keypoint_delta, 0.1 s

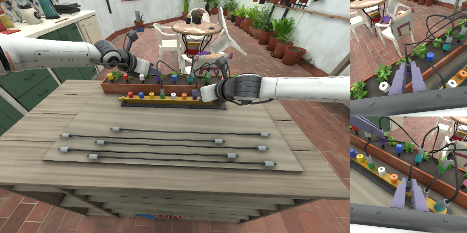R 96 343 481, -34 58 74, 91 1 42, 13. L -88 303 582, 43 58 69, 85 0 -53, 13. Base. Head 0 46. Camera 433, 0 72 70, 100 0 0

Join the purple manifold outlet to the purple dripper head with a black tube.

R500495500512499507488498496 L499495500489498508511498494 E501500
